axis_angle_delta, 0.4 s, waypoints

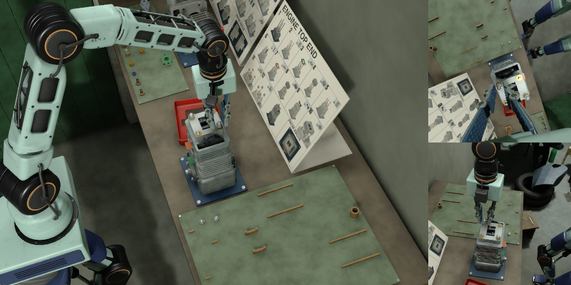R 498 117 259, 0 0 -100, -99 10 0, 21. Base. Camera 258 -830 1469, 14 58 -80, 95 -31 -7

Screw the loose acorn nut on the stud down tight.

position: 0.0 0.1 0.0; rotation: 0.00 0.00 1.00 55.8
base: 0.1 0.0 0.0
